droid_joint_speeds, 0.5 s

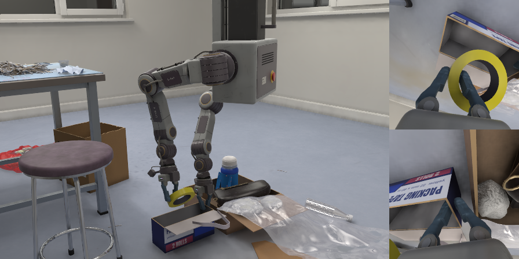R joints 46 -16 33 54 23 6 22, 164 32 98, -12 21 -97, -50 -86 -12, 2. L joints 84 -7 12 95 24 -3 -14, 228 199 202, -21 24 -95, -40 -91 -14, 16. Torso joints 21. Base. Camera -451 1390 828, 42 -87 -26, -90 -43 -2

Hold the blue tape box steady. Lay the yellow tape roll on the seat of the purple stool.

[0.00, 0.00, 0.00, -0.01, 0.00, 0.00, 0.00, 1.00, 0.06, 0.01, 0.01, 0.06, 0.00, 0.02, 0.01, 1.00, 0.000, 0.000, 0.000, 0.000]
